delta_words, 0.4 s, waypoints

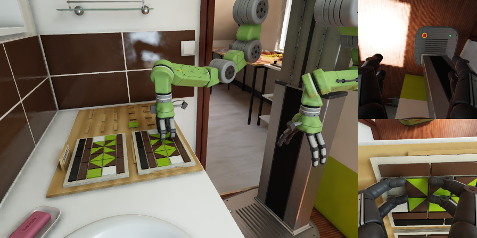R -61 432 802, 0 100 0, 24 0 -97, 37, tips 18 -27 130, 18 26 130, -18 26 130, -18 -26 131. L 429 450 699, 0 100 0, -41 0 91, 126, tips 18 74 147, 18 -74 147, -18 -74 147, -18 74 147. Base. Camera 456, -1 41 91, 100 2 0

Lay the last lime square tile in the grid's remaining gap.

R left 9 up 17 away 7 open 10t500495500i500506500m500506500r500493500 L right 0 tipaway 0 B500500500
